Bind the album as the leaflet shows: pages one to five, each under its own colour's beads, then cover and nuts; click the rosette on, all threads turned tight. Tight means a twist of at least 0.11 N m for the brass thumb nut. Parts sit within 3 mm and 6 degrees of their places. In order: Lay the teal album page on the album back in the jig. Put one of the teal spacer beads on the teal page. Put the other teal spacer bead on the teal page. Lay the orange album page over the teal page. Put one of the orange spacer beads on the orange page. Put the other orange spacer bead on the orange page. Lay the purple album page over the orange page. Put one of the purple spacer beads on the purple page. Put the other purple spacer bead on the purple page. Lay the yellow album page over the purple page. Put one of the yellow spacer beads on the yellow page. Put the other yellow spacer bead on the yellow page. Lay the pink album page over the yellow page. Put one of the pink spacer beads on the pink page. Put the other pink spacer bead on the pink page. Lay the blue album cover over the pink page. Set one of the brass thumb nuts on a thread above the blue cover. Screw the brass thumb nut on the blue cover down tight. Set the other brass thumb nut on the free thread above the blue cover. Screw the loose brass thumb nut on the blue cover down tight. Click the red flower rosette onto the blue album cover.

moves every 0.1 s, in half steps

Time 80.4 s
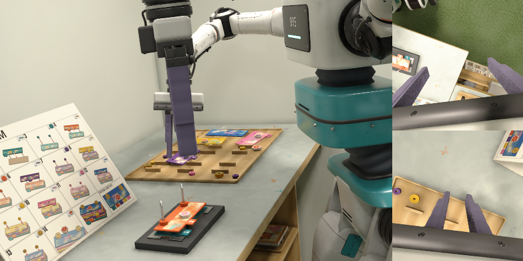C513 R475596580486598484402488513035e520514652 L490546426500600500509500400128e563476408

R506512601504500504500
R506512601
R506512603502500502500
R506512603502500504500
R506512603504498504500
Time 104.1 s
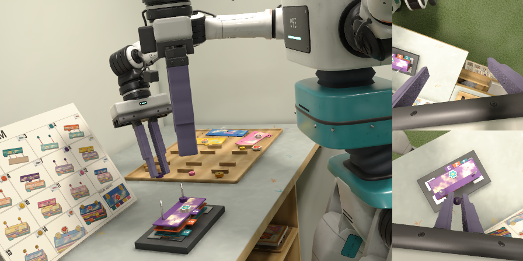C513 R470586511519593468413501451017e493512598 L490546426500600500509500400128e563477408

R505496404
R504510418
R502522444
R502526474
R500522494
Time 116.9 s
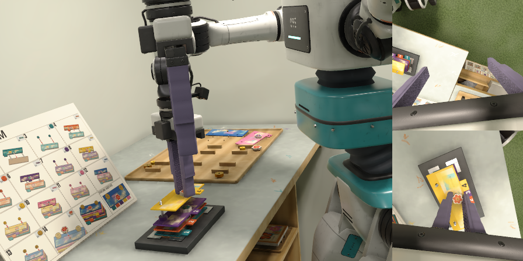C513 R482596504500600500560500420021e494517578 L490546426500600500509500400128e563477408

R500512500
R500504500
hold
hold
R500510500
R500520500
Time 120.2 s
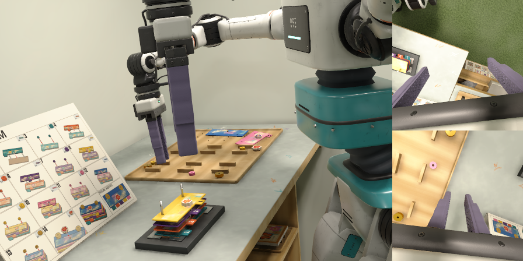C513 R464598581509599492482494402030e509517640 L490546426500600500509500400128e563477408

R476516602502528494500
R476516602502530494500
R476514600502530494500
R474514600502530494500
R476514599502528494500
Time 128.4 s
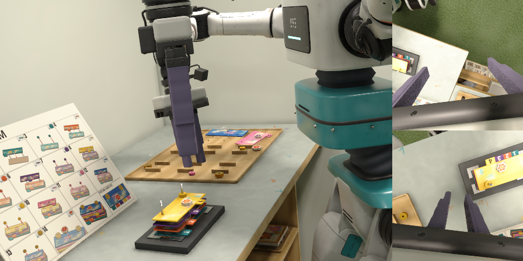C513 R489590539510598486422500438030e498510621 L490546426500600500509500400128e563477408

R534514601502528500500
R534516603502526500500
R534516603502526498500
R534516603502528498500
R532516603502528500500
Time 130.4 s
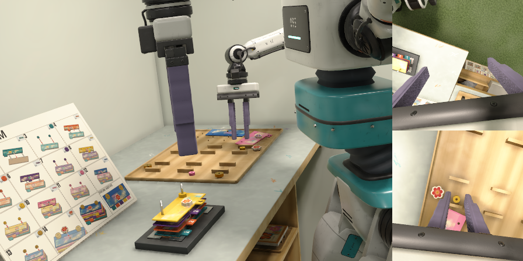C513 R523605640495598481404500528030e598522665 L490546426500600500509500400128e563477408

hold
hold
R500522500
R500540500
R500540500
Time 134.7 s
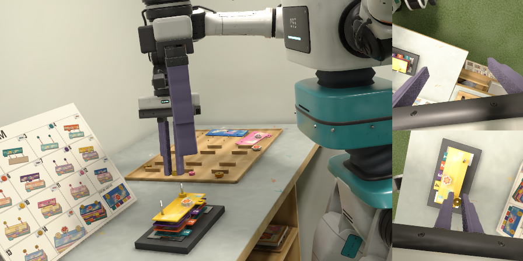C513 R476587511496598482404501528017e493509596 L490546426500600500509500400128e563477408

R465492405
R468504419
R475518436
R485524463
R493526487
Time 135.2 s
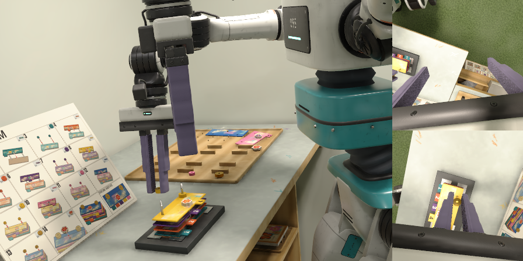C513 R469589492496598482404501527017e495514575 L490546426500600500509500400128e563477408

R496518502
hold
hold
hold
R502504500
R502508500
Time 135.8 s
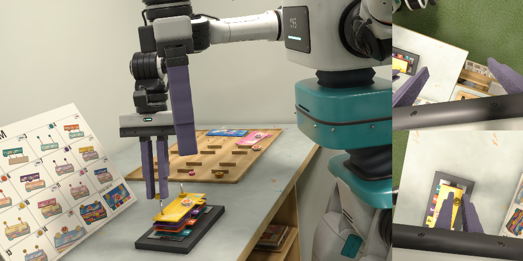C513 R469591492495598482404500527017e495515575 L490546426500600500509500400128e563477408

R500514500
R500516500
R500524500
R500530500
R500530500
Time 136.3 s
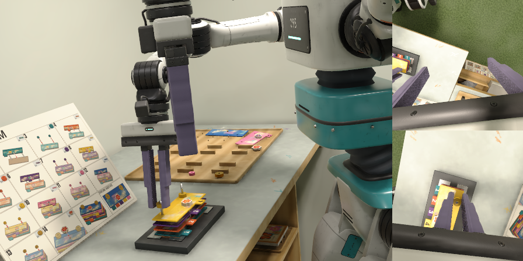C513 R469597492495598482404500528017e495518575 L490546426500600500509500400128e563477408

R500528500
hold
R500504500
hold
hold
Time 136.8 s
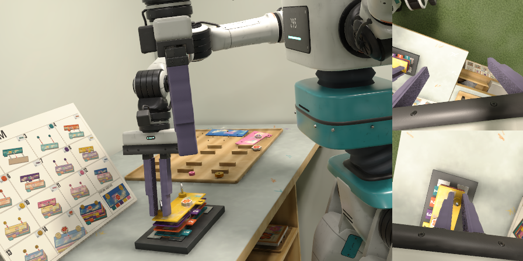C513 R469601492495598482404500527017e495520574 L490546426500600500509500400128e563477408

R500500500500500500517
hold
hold
hold
hold
hold
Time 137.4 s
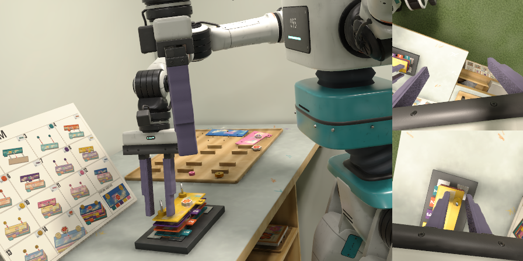C513 R469601492495598482404500527034e495520574 L490546426500600500509500400128e563477408

R500484500
R500456500
R507440515500498500500
R517442541498496500500
R527458570496494498500
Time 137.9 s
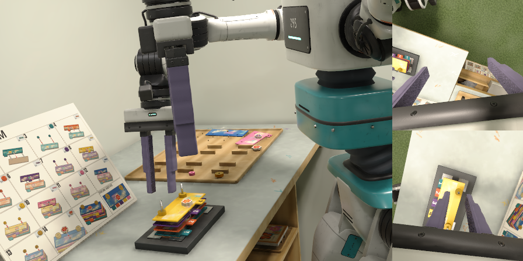C513 R472588498495598480403500526034e494513581 L490546426500600500509500400128e563477408

R535480589494492498500e494478608
R539498597494492498500
R541506599496492498500
R542508601496490498500
R541506599496490498500
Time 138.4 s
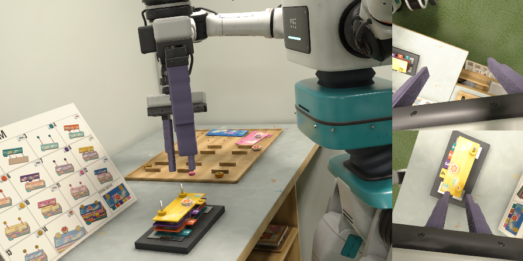C513 R482588524498597475402502517034e495511612 L490546426500600500509500400128e563477408

R541508599496492496500
R542508601496492498500
R542508601496490498500e556506603
R541508599496490498500e567504599
R541508599496492498500e579508598
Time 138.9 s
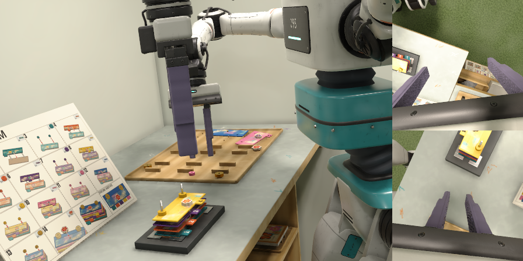C513 R493589552501595470400503509034e510512641 L490546426500600500509500400128e563477408

R541508599496492498500e587512591
R539506599496492498500
R541506599496492498500
R541506597496492498500
R539506599496492500500
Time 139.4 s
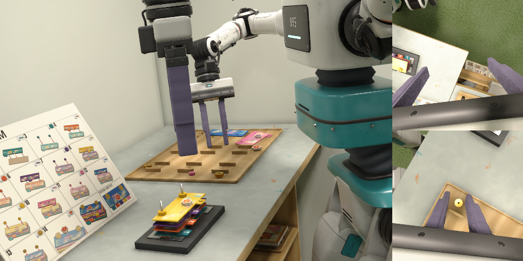C513 R504591579504594465400505502034e539516664 L490546426500600500509500400128e563477408

R541506599496492500500
R541506599496492500500
R539506599496490498500
R539506599496490498500e608510504
R539506599494492500500e603516496
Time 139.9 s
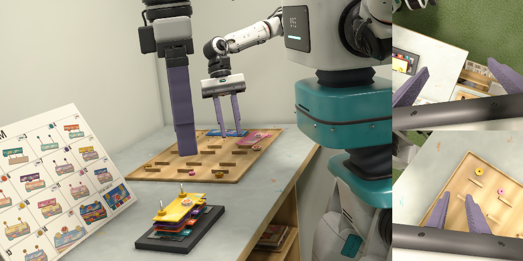C513 R516592607507592461400504493034e572518670 L490546426500600500509500400128e563477408

R541506597494492500500
R541506599496492500500
R539506599496492500500
R539506599496492500500
R539506599496490500500e537504489
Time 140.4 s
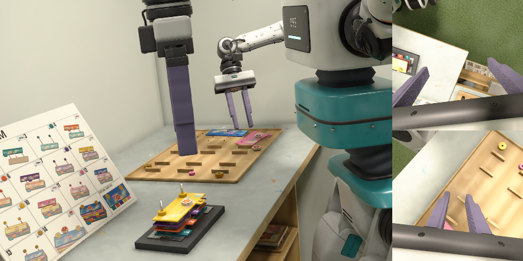C513 R527594634509589456401503486034e593520667 L490546426500600500509500400128e563477408

R539506599496490500500e529510490
R539508599496492500500
R537508597496492500500
R535506591496492500500
R528504576498494500500
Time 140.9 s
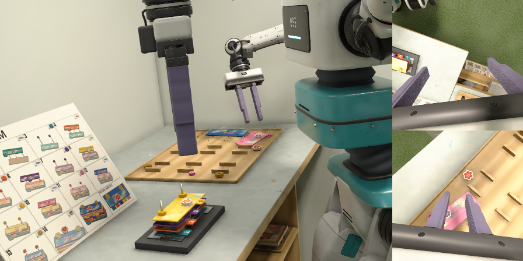C513 R537595660512587451402501479034e598520665 L490546426500600500509500400128e563477408

R522504558498494500500
R513502537e494508502
R505502516e496506502
hold
hold
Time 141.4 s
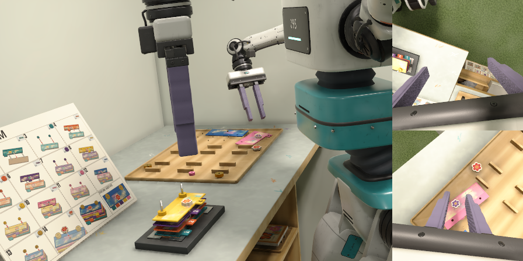C513 R540596666513586451403501477034e596521666 L490546426500600500509500400128e563477408

hold
R500524500500500506500
R500546498497500514500
R502548498497500514500
R502542500499500512500
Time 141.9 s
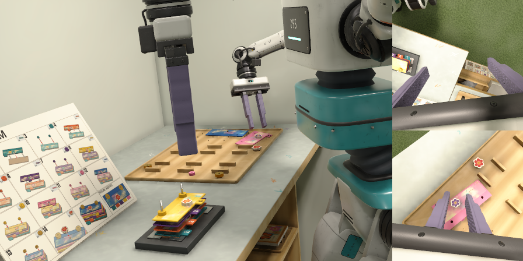C513 R540604666506586450403493477034e598522665 L490546426500600500509500400128e563477408

R500532498499500508500e506514496
R500524500
R498520502
R500518500
R500512498
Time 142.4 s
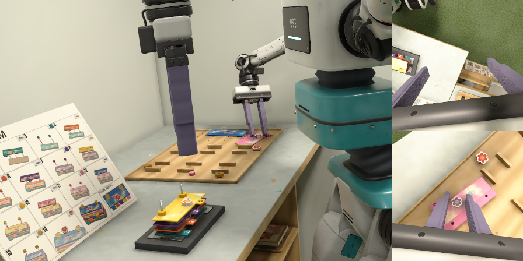C513 R540611666504586449403491477034e598524665 L490546426500600500509500400128e563477408

hold
hold
hold
R500500500500500500483
hold
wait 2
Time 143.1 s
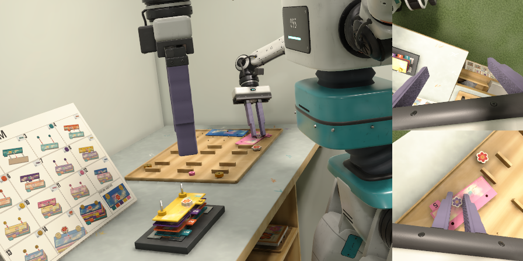C513 R540611666504586450403491477021e597524665 L490546426500600500509500400128e563477408

hold
hold
R498486496
R497462488500500500496
R489452465500498500500
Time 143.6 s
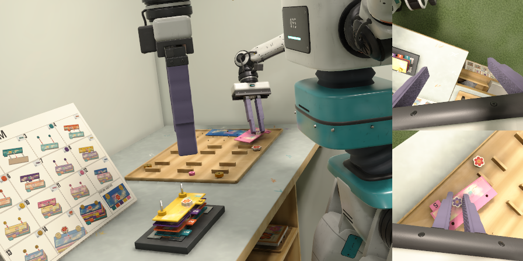C513 R539606664504586450403491477021e599523665 L490546426500600500509500400128e563477408

R479458434498498498500e508500497
R471472412498498498500
R467482403498498498500
R465484401496498498500
R463486401496498498500e473502510
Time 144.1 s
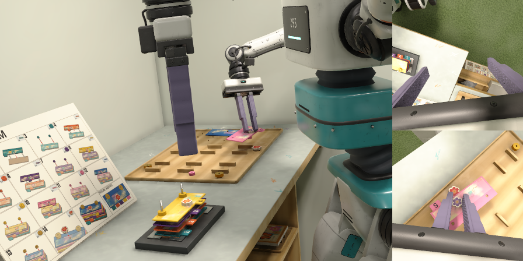C513 R531599639507586449404493474021e599522665 L490546426500600500509500400128e563477408

R465488401496498498500e467504512
R465488401496498500500e459498513
R465486401498498500500e449496514
R467486401498498498500e443500514
R467486401496498498500
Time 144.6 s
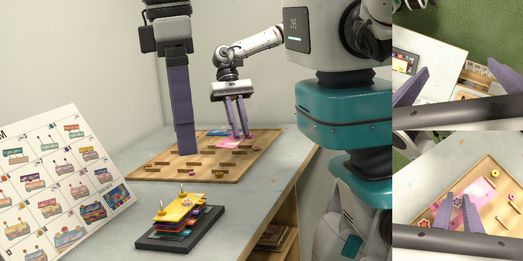C513 R521595611510585448404495472021e586522669 L490545426500600500509500400128e563477408

R465486403496498500500
R465488401498498498500
R465488401498498498500
R465488401496498500500
R465486401496498500500
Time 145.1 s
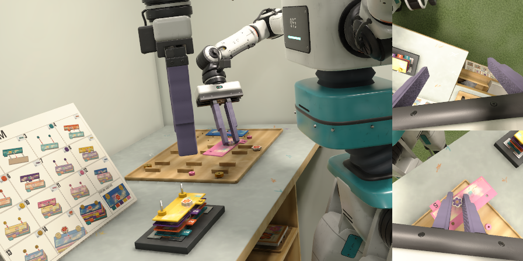C513 R512592584513584447405496470021e560518670 L490546426500600500509500400128e563477408

R463486403498498498500
R463488403498498498500e388480463 Le498500500
R463488401496498500500
R463486403496498500500
R465486401
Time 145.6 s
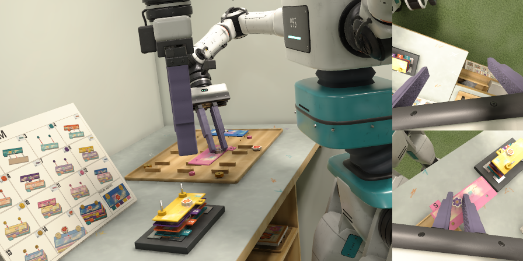C513 R503589557517583446406498467021e529514658 L490546426500600500509500400128e563477408

R463488401498498500500e411486433
R463488401498498500500e417486426
R463486403498498498500e426488420
R463486403
R463486401496498500500
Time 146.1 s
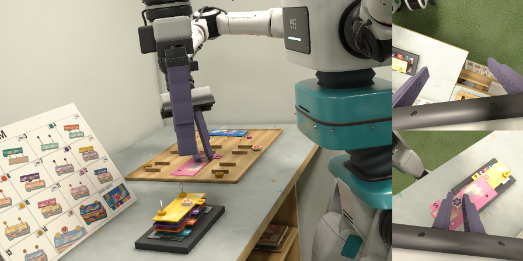C513 R493585529520582446406499465021e507511637 L490546426500600500509500400128e563477408

R465488401496498500500
R463490403496498500500
R467500411
R472512424498500500500
R480522448498500500500
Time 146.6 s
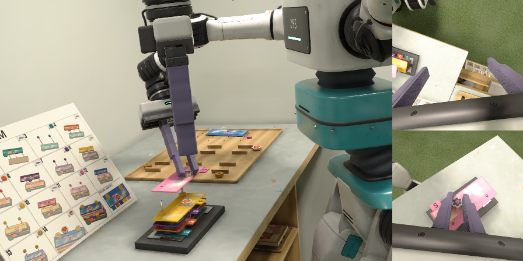C513 R485585505522580445407500463021e496515613 L490546426500600500509500400128e563477408

R490528477
R496522498
R500510502
R500502502
hold
hold
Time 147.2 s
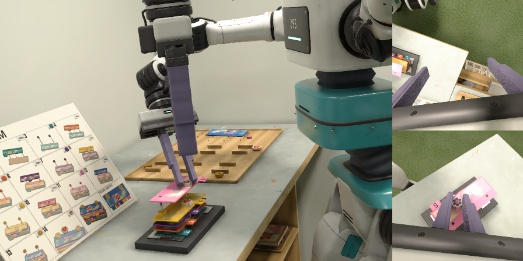C513 R484589504522580444407500463021e495518610 L490546426500600500509500400128e563477408

R498506500e500496500
R498512500
R500516500
R500518502
R500520502
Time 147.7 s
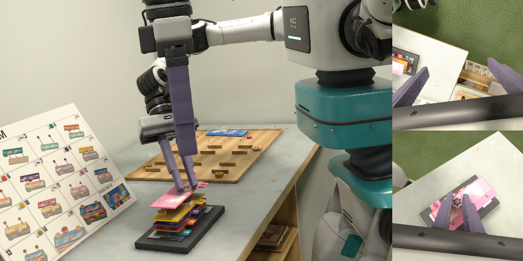C513 R484593504522580444407500463021e495519610 L490546426500600500509500400128e563477408

R500522500
R500514500
hold
R500500500
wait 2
R500506500
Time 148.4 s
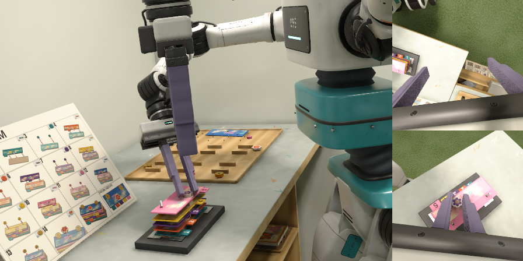C513 R484595504522580444407500463021e495520609 L490546426500600500509500400128e563477408

R500512500
hold
hold
R500502500500500502510
hold
